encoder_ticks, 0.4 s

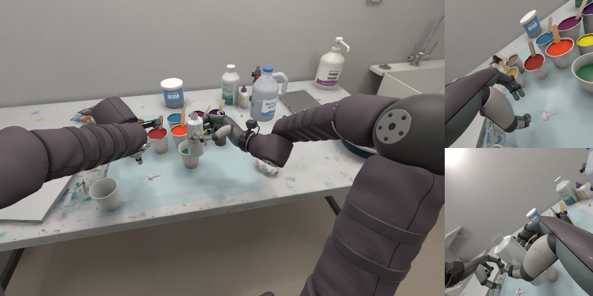R joints 13 10 -8 116 106 49 -61, 599 -169 202, 37 92 -13, 93 -37 6, 43, tips 15 11 140, 21 69 140, 4 68 140, -13 67 136, -27 66 121. L joints -36 30 -11 102 -56 34 67, 659 20 111, 0 -1 -100, -100 -4 0, 39, tips 15 -15 139, 24 -69 140, 6 -69 140, -9 -32 71, -22 -32 62. Torso joints 372. Camera 50 -33 624, 69 -28 -66, -38 -93 0
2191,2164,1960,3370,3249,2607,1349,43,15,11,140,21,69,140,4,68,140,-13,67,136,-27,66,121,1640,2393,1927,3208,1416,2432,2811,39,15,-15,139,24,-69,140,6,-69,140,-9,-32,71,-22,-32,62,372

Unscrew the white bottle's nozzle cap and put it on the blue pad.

2084,2167,1845,3369,3256,2623,1358,28,17,38,135,20,54,136,5,61,137,-12,63,135,-27,66,121,1646,2379,1949,3182,1448,2470,2770,39,15,-14,139,24,-69,140,6,-69,140,-9,-32,71,-22,-32,63,372
